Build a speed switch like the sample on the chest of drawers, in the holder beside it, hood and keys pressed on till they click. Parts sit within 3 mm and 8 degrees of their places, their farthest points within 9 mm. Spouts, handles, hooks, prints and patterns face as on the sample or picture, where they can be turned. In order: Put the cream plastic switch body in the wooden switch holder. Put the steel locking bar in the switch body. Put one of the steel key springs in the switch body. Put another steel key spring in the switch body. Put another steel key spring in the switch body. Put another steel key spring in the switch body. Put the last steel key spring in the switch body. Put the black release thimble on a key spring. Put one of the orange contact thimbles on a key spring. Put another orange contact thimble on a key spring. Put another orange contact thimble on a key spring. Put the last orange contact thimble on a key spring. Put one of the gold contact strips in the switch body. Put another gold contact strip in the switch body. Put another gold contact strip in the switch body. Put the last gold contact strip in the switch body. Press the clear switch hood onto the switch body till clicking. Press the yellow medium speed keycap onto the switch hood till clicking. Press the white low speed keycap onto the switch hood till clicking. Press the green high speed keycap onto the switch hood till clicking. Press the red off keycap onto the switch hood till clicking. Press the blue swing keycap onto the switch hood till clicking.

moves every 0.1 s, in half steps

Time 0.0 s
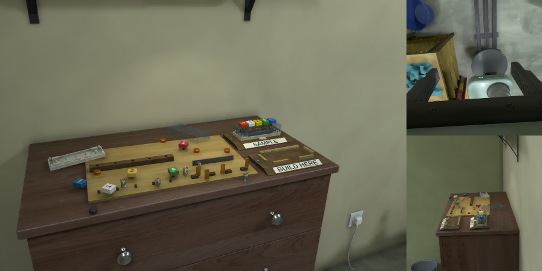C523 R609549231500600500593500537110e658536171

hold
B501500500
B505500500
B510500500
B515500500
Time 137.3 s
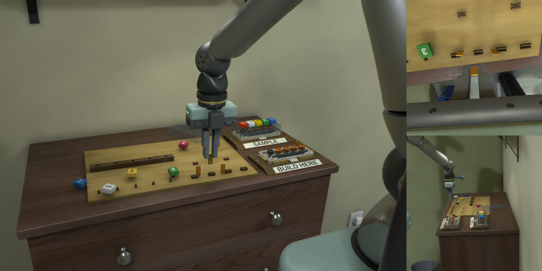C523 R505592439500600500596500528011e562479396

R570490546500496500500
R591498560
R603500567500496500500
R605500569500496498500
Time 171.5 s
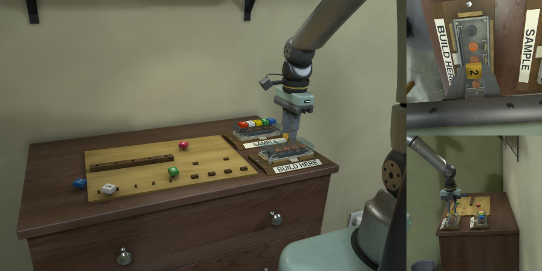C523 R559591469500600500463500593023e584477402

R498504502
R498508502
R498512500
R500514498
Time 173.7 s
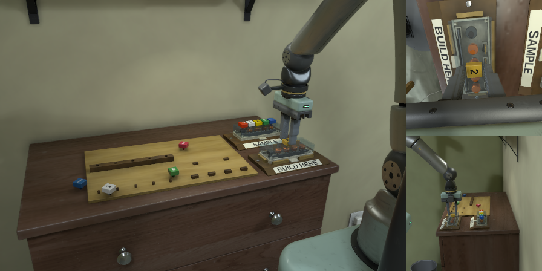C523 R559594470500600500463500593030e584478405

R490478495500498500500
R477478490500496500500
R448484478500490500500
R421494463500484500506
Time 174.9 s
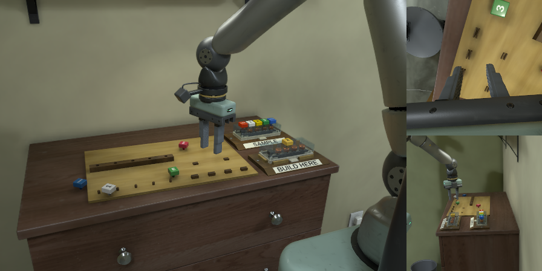C523 R501591443500600500429500571036e567480405

R386502448500478500500e439524515
R386500448498478502500e438528517
R388500450500478502500
R388500448500478500500
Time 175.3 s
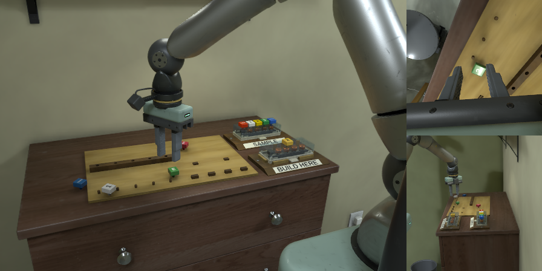C523 R476591431500600500418500558036e553486408

R388502446500478500500
R390504451500478502500
R398514453500480502500
R413524461500482500500
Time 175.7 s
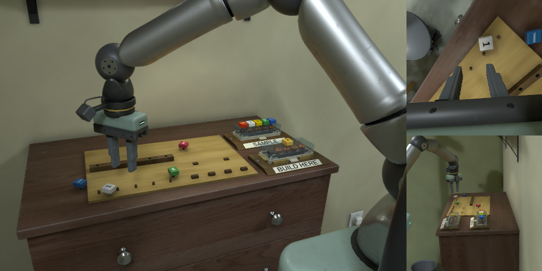C523 R453593420500600500410500544036e537496410

R442524473500488500500
R469516485500494502500
R490508495
hold
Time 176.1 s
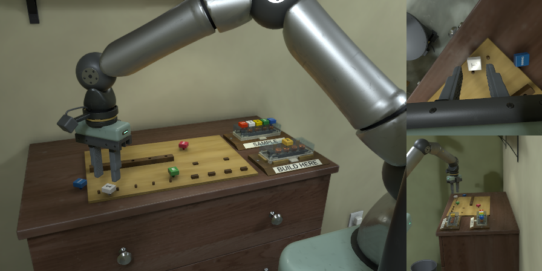C523 R446596417500600500408500540036e530502410

hold
hold
R500510500500498500500
R500520500
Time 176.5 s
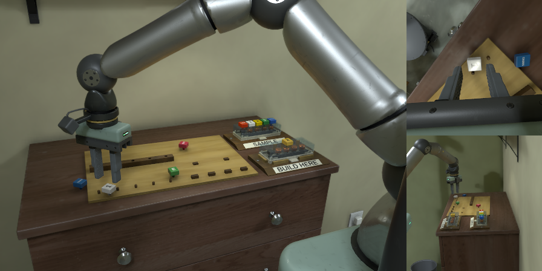C523 R447597417500600500408500539036e530502410

R500526502500498500500
R500528500
R500524500
R500516500
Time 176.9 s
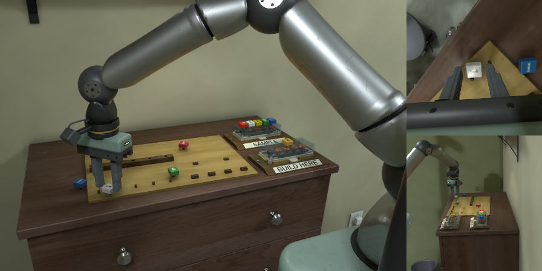C523 R446603418500600500408500539036e528504411

R500508500
hold
hold
R500500500500500500464
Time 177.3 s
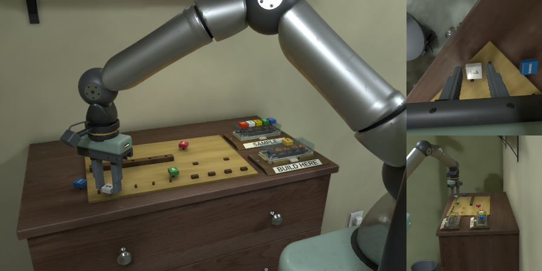C523 R446603418500600500408500539036e528505411

hold
hold
hold
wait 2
R500490500
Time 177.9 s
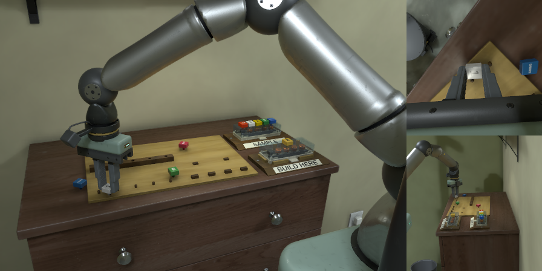C523 R446603418500600500408500539023e528505411

R502478500
R508458503
R521442510500504500500
R550442524500512500500
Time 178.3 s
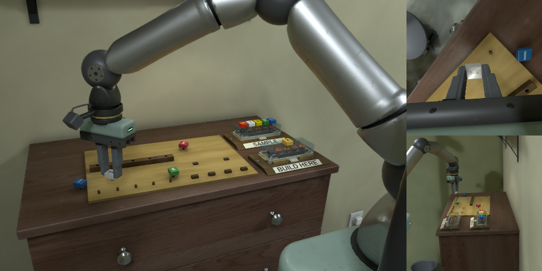C523 R449595419500600500408500540023e532501410

R579452537500518500500
R599472544500520500500
R608490549500522498500
R612498554500524498500
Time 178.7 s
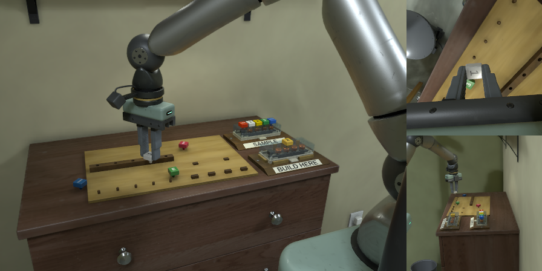C523 R472588430500600500417499555023e548489409

R612500554500526498500
R612500552500524500500
R612500552500524500500
R614500552498524498500
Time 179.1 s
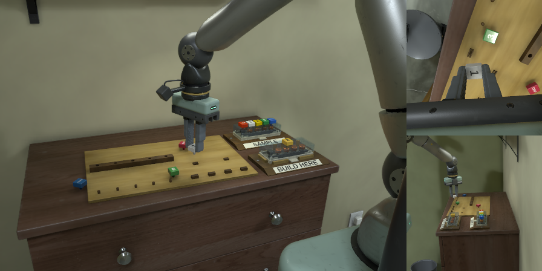C523 R497588441499600500429499570023e563482405

R612500552498524498500
R612500552500524500500
R612500552500524500500
R612500552500524498500
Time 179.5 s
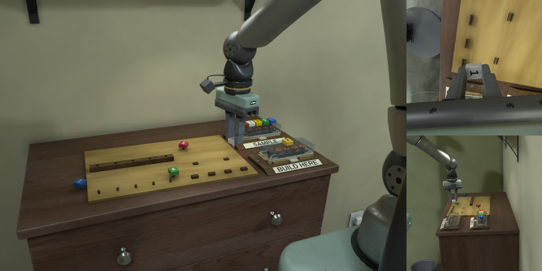C523 R522588453499600500443500582023e574478401

R612500554500524498500
R612500552500524500500
R606502549500524500500
R587508539500520498500
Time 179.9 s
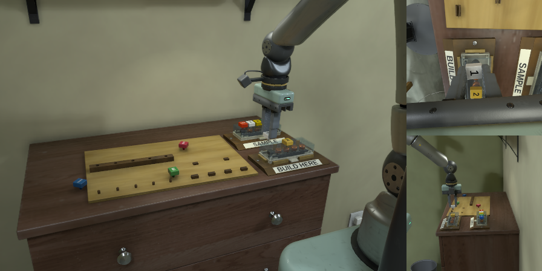C523 R546588464499600500459500591023e581476400

R562514529500514498500
R535516517
R513514507
hold
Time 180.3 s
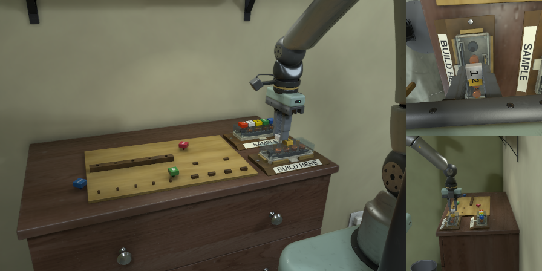C523 R553591467500600500463500593023e582477402

hold
hold
R500504500
R500510500
R500512500
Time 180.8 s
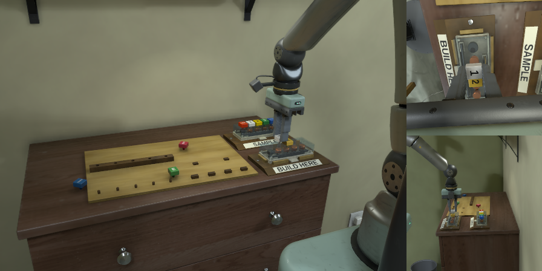C523 R553593467500600500463500593023e582477403

R498514500502500500500
R500516500
R500516500
R500514500
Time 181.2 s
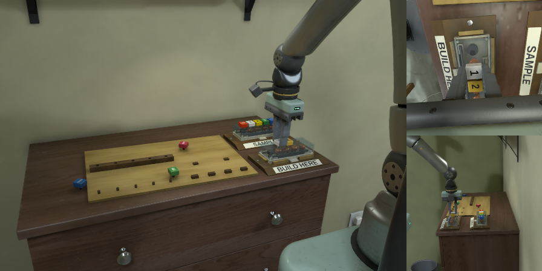C523 R553596467500600500463500593023e581478405

R500514500
R500520500
R500524500
R500524500
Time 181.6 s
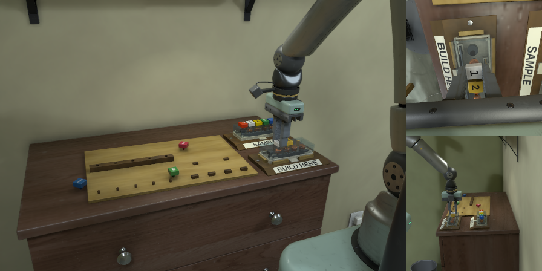C523 R553596467500600500463499593023e581478405

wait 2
R500512500
R500502500500500500510
R500500500500500500507
hold
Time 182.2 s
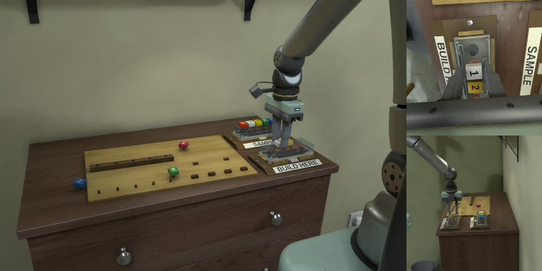C523 R553596467500600500463500593030e581478405

hold
hold
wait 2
R500492500
R498484500
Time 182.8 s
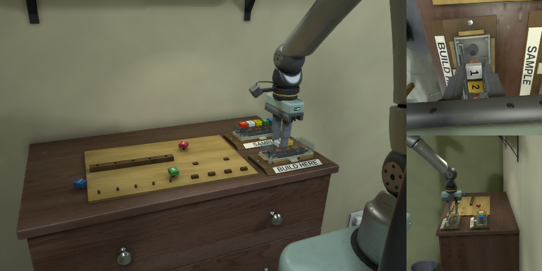C523 R553596467500600500463500593030e582478404

R492478497
R483476493
R457484482
R430494472500500500506
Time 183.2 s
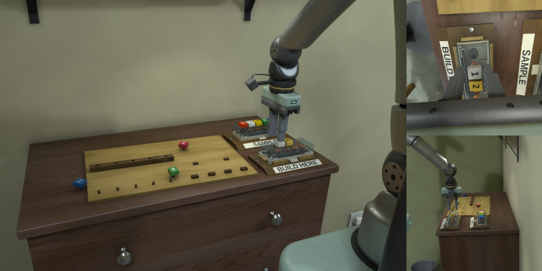C523 R548591465500600501463499593030e581477401

R407500464
R393500459500498500500
R389500457
R387500456
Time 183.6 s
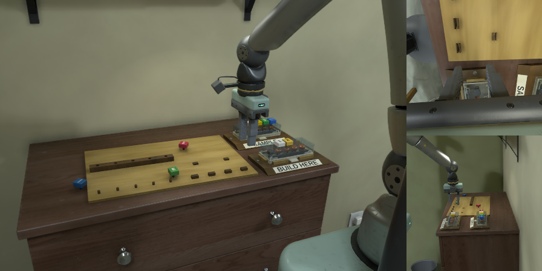C523 R525591456500600501462500593036e574478402

R389502457
R389502457498498502500
R389502457
R389504459500498500500
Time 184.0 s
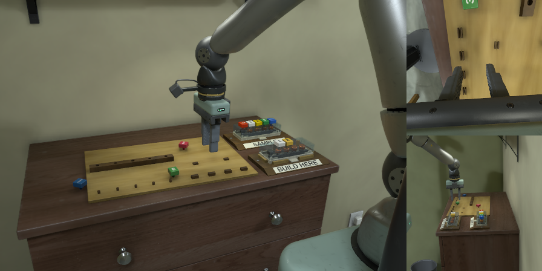C523 R501591447500600500461500592036e564482406

R401514462
R416524467
R446522477
R471516490
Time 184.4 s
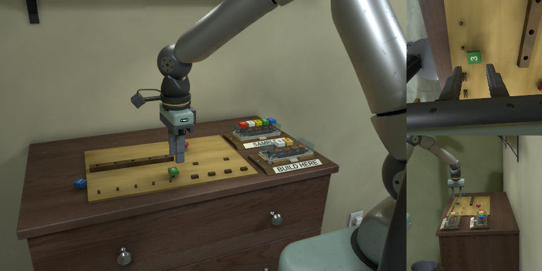C523 R482595439501600500461500592036e553487410

R490508497
hold
hold
hold
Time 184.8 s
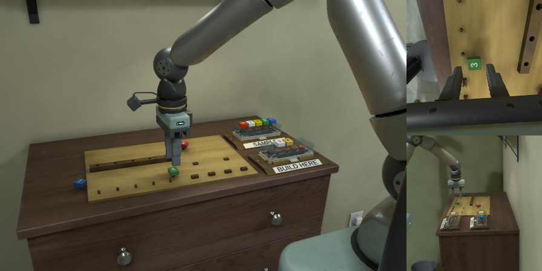C523 R481596439500600500461500592036e551488410

R500510500
R500520500500498500500
R500528500
R500530500
